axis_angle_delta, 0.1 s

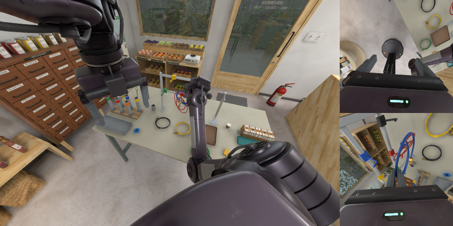R 571 -449 366, 69 -24 -68, -37 69 -62, 6. L 372 -58 573, 0 0 -100, 0 -100 0, 110. Camera 124 -45 787, 59 -37 -72, -53 -85 0

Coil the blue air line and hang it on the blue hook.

right position: -1.0 -3.1 2.4; rotation: -0.74 -0.66 0.14 3.6; gripper: 0.6
left position: 0.0 0.0 0.0; rotation: -0.68 -0.74 0.05 0.1
